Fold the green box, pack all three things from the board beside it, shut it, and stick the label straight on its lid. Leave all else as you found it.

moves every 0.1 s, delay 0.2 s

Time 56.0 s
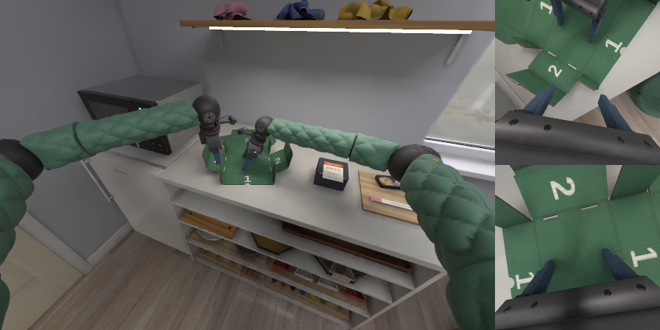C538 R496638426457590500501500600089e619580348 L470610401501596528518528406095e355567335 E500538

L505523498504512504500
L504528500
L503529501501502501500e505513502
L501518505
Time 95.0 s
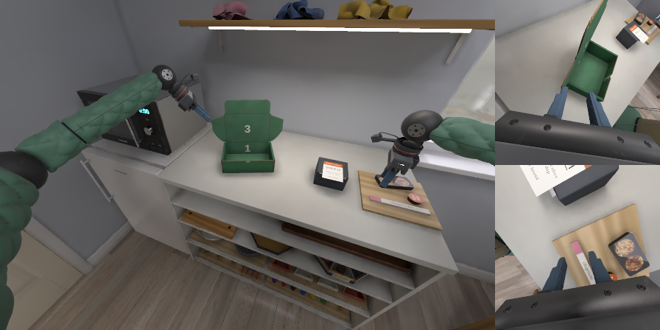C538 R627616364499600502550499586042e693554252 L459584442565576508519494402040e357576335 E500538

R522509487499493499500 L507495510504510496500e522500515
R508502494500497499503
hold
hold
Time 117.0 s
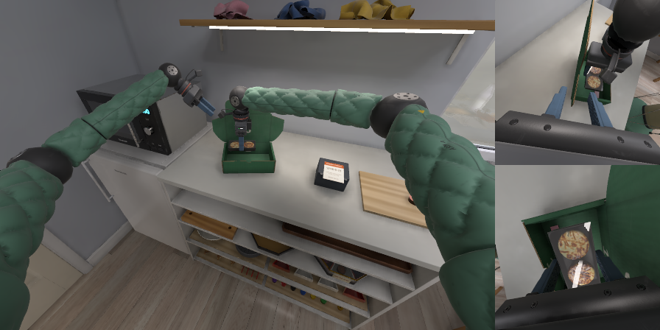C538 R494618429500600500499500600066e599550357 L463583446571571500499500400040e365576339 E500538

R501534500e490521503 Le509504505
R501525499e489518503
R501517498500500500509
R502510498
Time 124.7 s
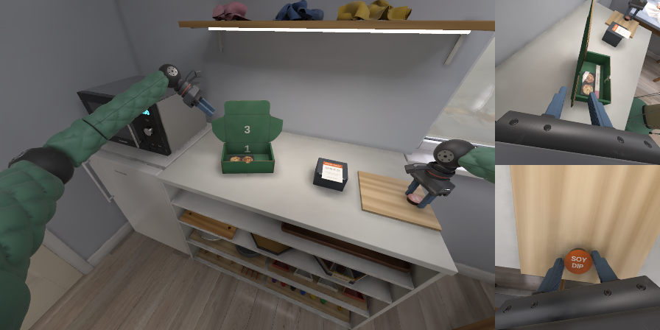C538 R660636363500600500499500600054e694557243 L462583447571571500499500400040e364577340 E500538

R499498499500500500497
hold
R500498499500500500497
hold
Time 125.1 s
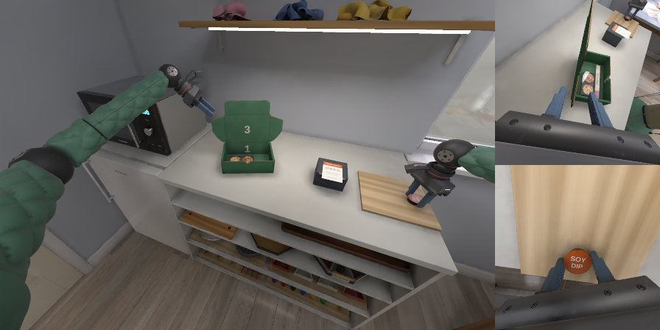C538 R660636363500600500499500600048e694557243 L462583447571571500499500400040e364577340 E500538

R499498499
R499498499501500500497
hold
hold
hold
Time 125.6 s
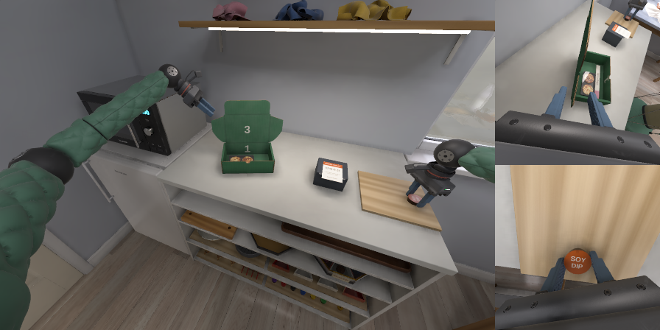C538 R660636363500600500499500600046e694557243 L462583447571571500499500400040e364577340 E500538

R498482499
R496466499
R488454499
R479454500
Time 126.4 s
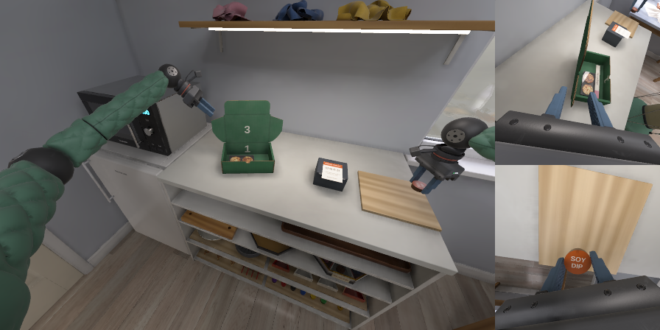C538 R650616366500600501499499600046e694555247 L462583448571571500499500400040e364577340 E500538

R450493524
R451498522
R452499521e483494552
R451499522500500500500
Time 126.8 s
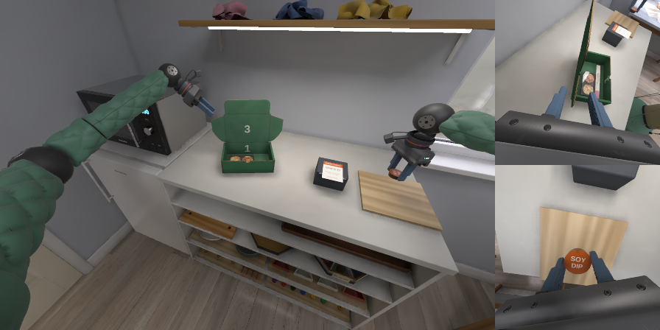C538 R631612375500600500499500600046e690552265 L462582447571571500499500400040e364576340 E500538

R451498522
R450499522
R451500522
R450500522e474496550
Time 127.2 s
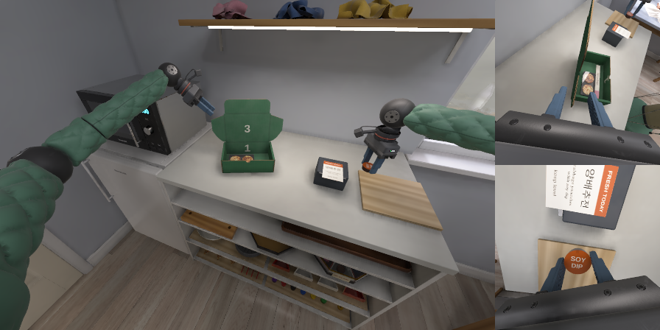C538 R611612385500600500499500600046e683549283 L462582447571571500500500400040e364576340 E500538

R452499521e473495547
R451498521e470497548
R452500521e468500547
R450500522e465500548
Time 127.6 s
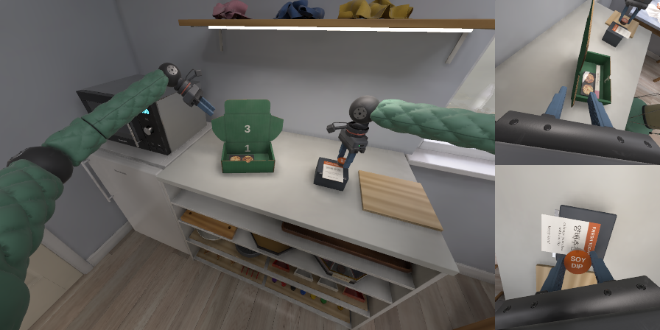C538 R591612394500600500499500600046e674547301 L462582447571571500500500400040e364576339 E500538

R451500522e463501546
R450499522e461500545
R452500522
R451498522
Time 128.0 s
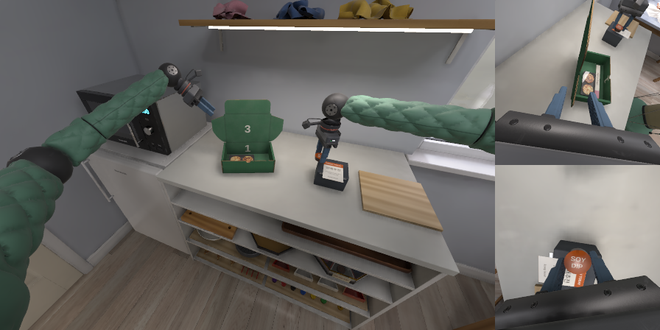C538 R571613404500600500499500600046e661546318 L462581447571571500500500400040e364576339 E500538

R451500521
R451499521e455502538
R451500522
R451499522
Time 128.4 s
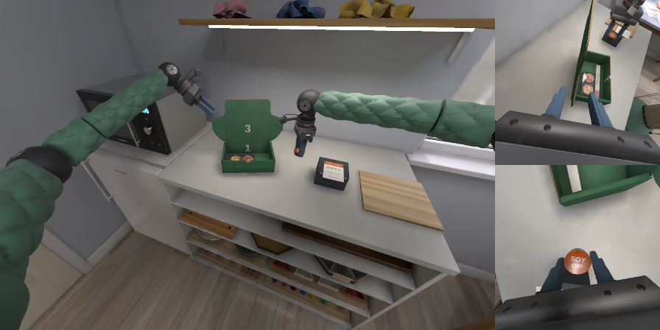C538 R552614413500600500499500600046e645546332 L462582447571571500500500400040e364576339 E500538

R452501521
R452499522e449506531
R455499521e449502528
R461499518
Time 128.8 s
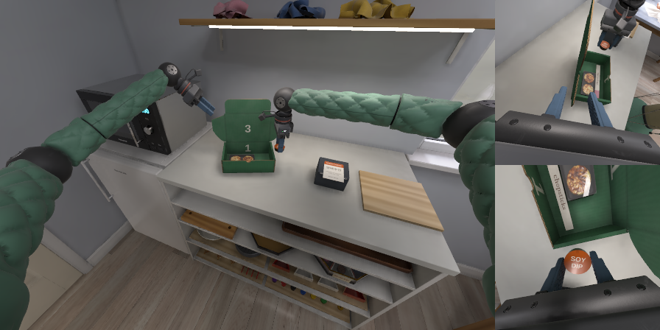C538 R531615423500600500499500600046e628547345 L463582447571571500500500400040e364576339 E500538

R477499509
R492498503
R502498499
hold
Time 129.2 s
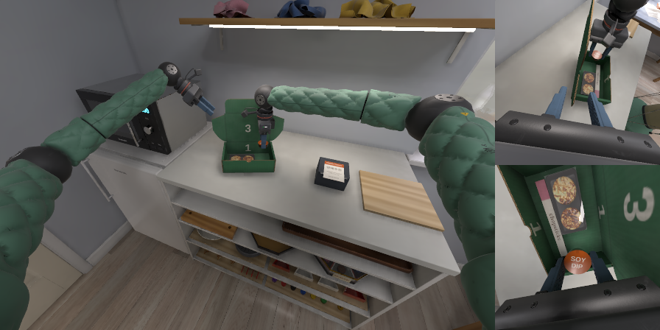C539 R518615429500600500499500600046e618547350 L463582446571571500500500400040e365575338 E500538

hold
hold
hold
R502499499
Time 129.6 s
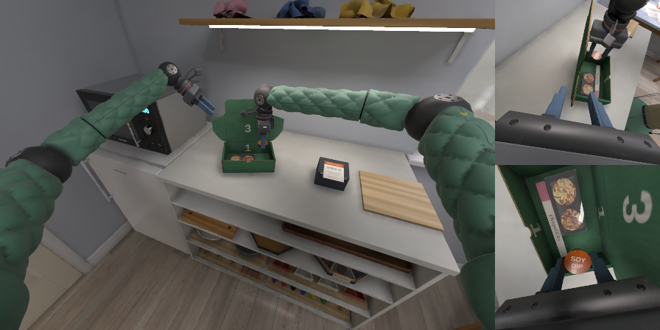C538 R518614429500600500499500600046e617547350 L463582446571571500499500400040e364575339 E500538

hold
hold
hold
hold
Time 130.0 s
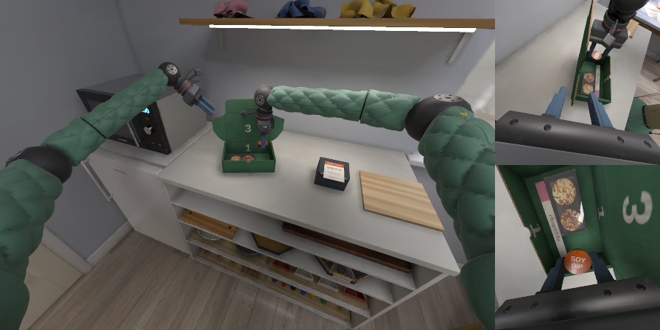C539 R518615429500600500499500600046e618547350 L463582446571571500500500400040e365575339 E500538

R501520499
R501541499
R501547499e490527505
R501537500
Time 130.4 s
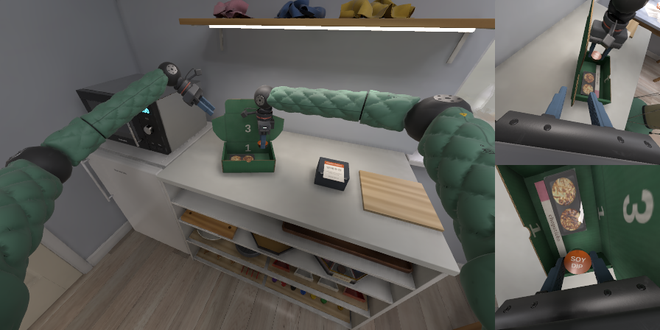C538 R518620430500600500499500600046e617552350 L463582446571571500499500400040e365576339 E500538

R501528498
R501520498500500500509
R501509498
hold
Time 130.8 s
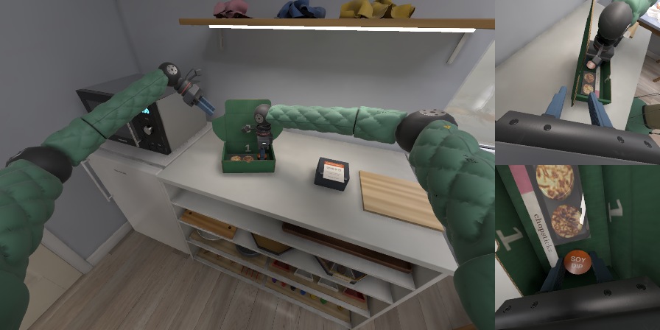C539 R518636429500600500499500600046e616558350 L463582446571571500500500400040e364576338 E500538

R501499499
R501495499
R501478499
R501459499e497485502
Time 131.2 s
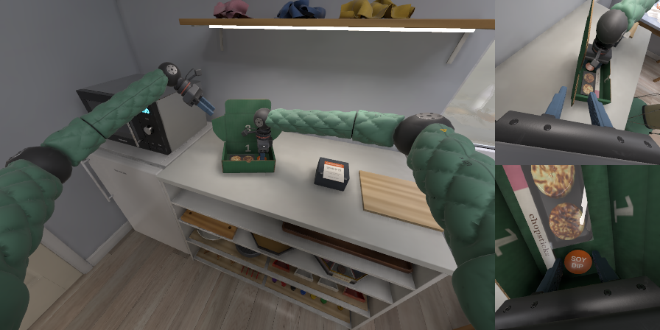C538 R518638429500600500499500600055e616558351 L463582446571571500500500400040e365576339 E500538

R504449498500500501500e501480499
R508452497500500503503e507484496
R514462496500500509500e517498492
R518469496500500515505e528507486
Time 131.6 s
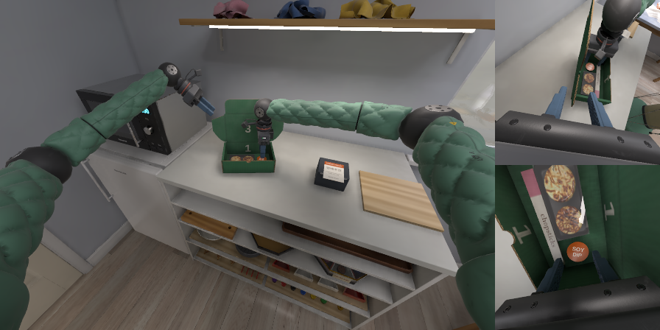C539 R519622429499600500499500600055e620550349 L463582446571571500499500400040e365576338 E500538

R526475496499500517500e533512482
R532475497500500518503
R536478497500500518500
R537478499500500518500
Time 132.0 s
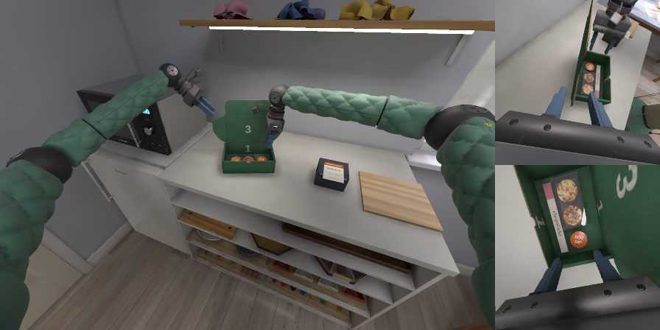C538 R528609428479598500499500600063e635551340 L463581446571571500499500400040e365576339 E500538

R538480499499500518500e529518478
R537480500499500518505e525517479
R536479500500500518500e523516479
R536480500500500518500
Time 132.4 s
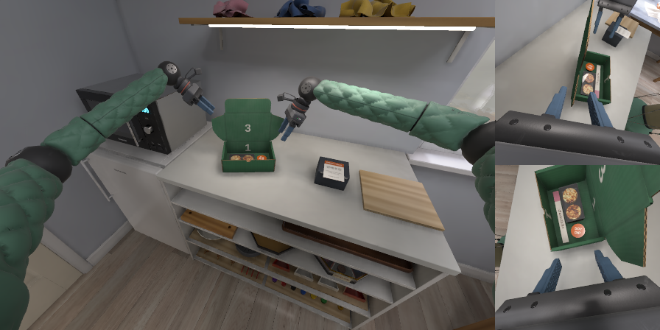C538 R543601428455589500499500600068e650557329 L462582446571571500500500400040e364575339 E500538

R536479499500500518500
R533480499500499516500
R522487499500500511500
R508494499500500504503
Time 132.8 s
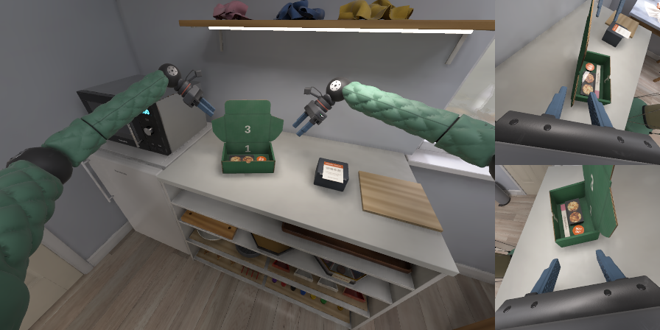C538 R557594428434575500499500600068e660565318 L462583447571571500499500400040e364576339 E500538

hold
hold
R498498499
R499498499
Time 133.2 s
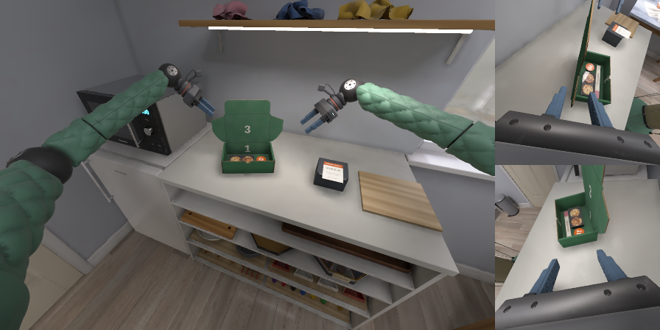C538 R561592428429571500499499600071e661566317 L462583447571571500499500400040e364576339 E500538

hold
hold
hold
hold
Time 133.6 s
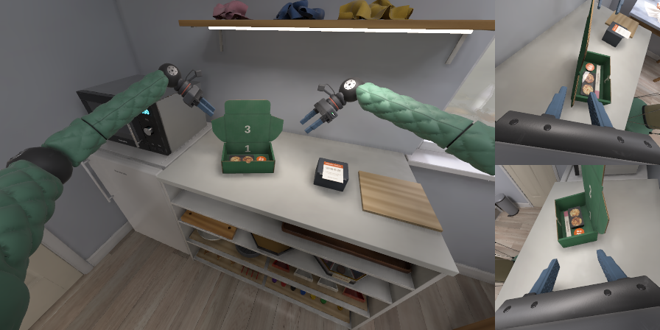C538 R561592428430571500499500600071e661566317 L462583447571571500499500400040e364576339 E500538

hold
R498498499
R497498498
hold
R499498499
hold
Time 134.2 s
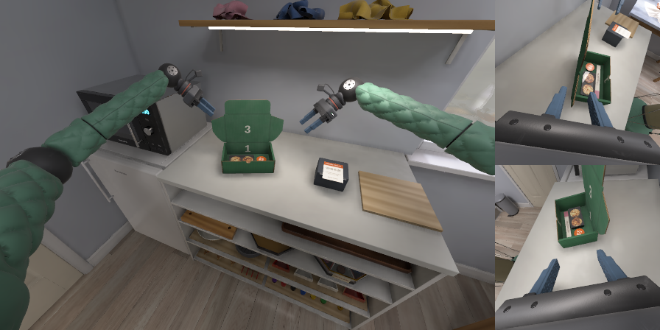C538 R561592428430571500499500600071e661566317 L462583447571571500499500400040e364576339 E500538

hold
R496497518e480501521 L511511498500499500500
R492497537e465500536 L522523498500498500500
R489497548499500500500e456500542 L527530499
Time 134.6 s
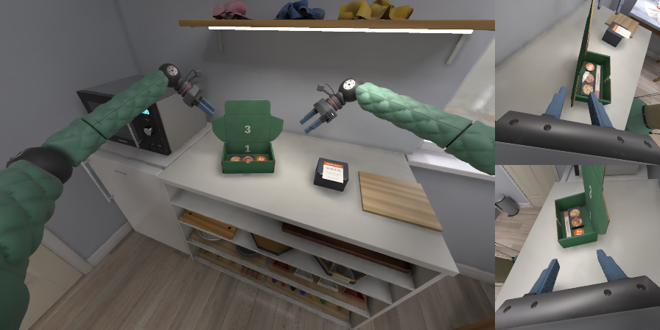C538 R561591431430571500499499600071e659565319 L464584447571571500500500400040e364577339 E500538

R489499548e454501540 L524527500
R486499545500500500500e451499540 L522521499
R481500541 L517513498501500500480
R473505531 L509506498
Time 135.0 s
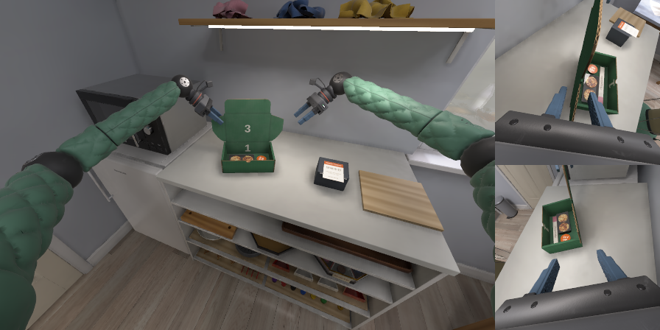C539 R556591452429571498499501600071e644563333 L476596446571571501501500400040e369582340 E500538

R466511520 L502502498500500500460
R466513511
R473511506e471507516
R485506502
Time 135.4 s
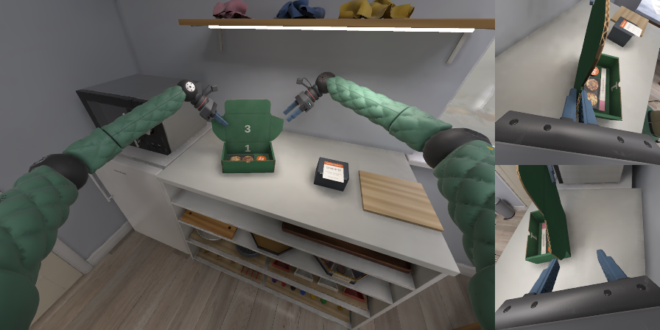C539 R545595460429571498498501600071e631565342 L477597446571571501501500400003e370583341 E500538

R495500498
R501498490
R502498483
R499498479
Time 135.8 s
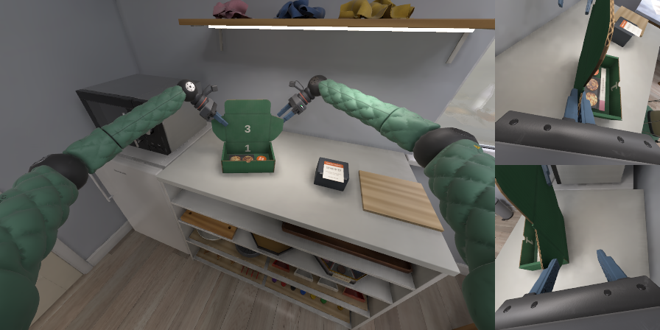C539 R541597460429571499499500600071e630566343 L477597446570571501501500400003e370583341 E500538

R495498479
R490498479e501505499
R487499481e499503500
R483499484e494503504
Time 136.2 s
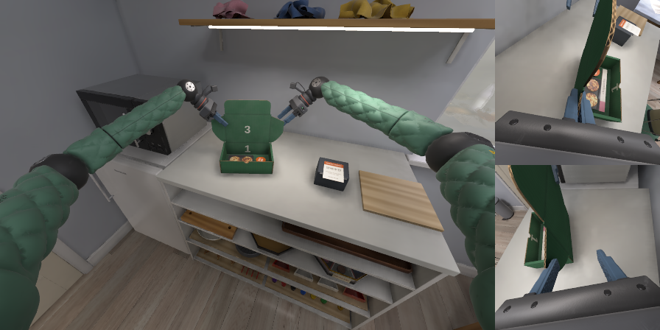C538 R539597452430571499499500600071e636567339 L477597446570571500500500400003e370583341 E500538

R481499487e491505505
R481498491e489504506
R481498494
R479498496
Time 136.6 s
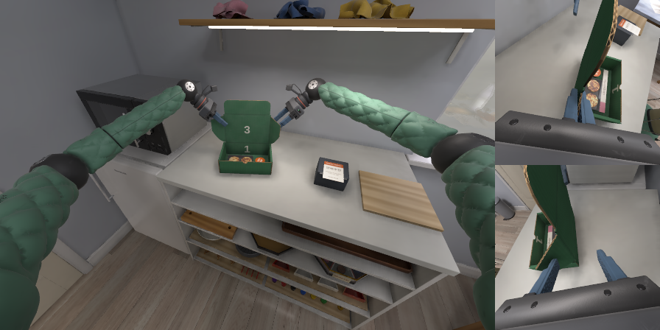C538 R533597447430571499499500600071e637566338 L477598446570571500500500400003e370583341 E500538

R476498497500500501489
R475499498
R477500499500501500462
R484499499e484502509
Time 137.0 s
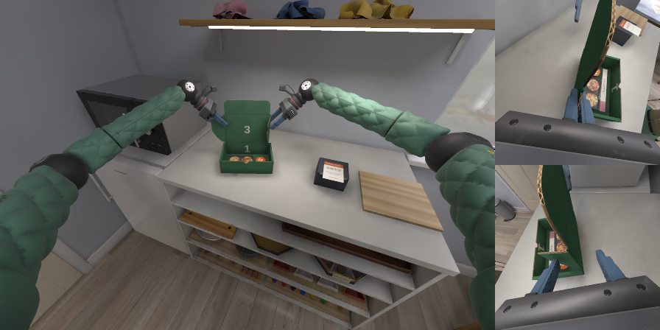C538 R525597446429571499498500600060e634567340 L477597446570571501501500400003e370583341 E500538

Re487501508
R498498499 L502498498
hold
hold
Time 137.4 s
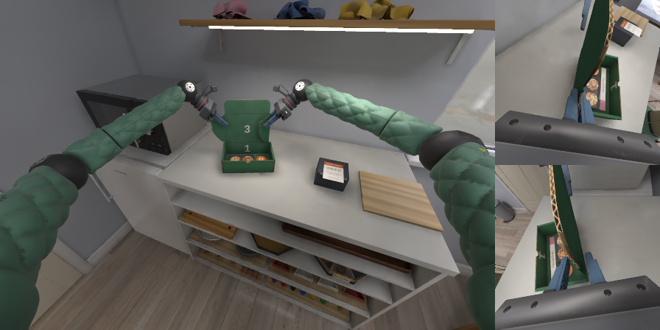C538 R521598446429571499499500600030e632566342 L477597446570571501501500400003e370583341 E500538

R499498499500500500470
hold
hold
hold
L500498499500500499527
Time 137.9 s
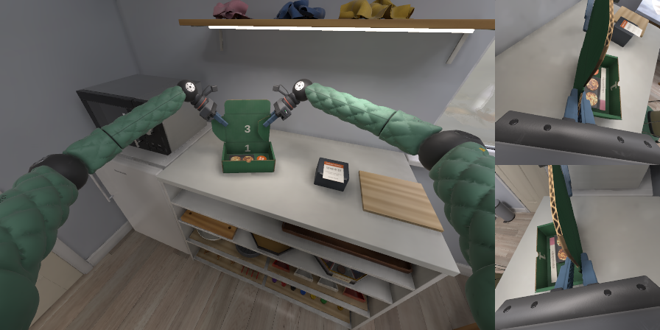C539 R521598446429571499499501600007e632566342 L477597446570571501501500400003e370583341 E500538

hold
hold
hold
hold
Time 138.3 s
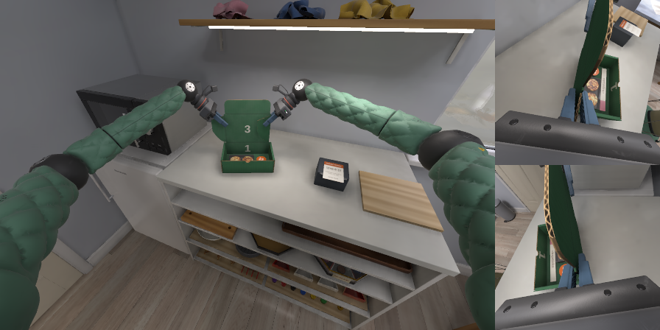C538 R520598446429571499499501600007e631566342 L477597446571571501501500400030e370583341 E500538

hold
L497498498500500500510
L483498495
L469498492
L462498490
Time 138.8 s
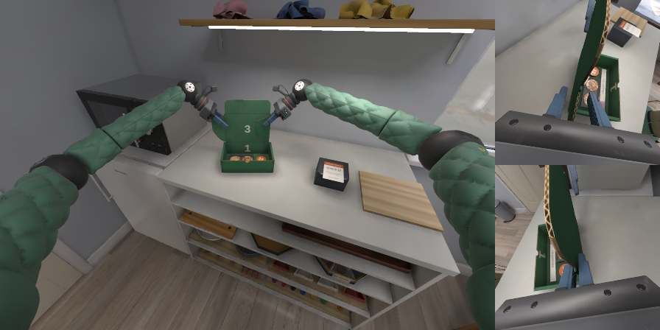C539 R520598446429571499499501600007e631566342 L476597446571570500501500400040e369584340 E500538

L467498489
L479499487
R501499499 L491499484e493501495
L502498482
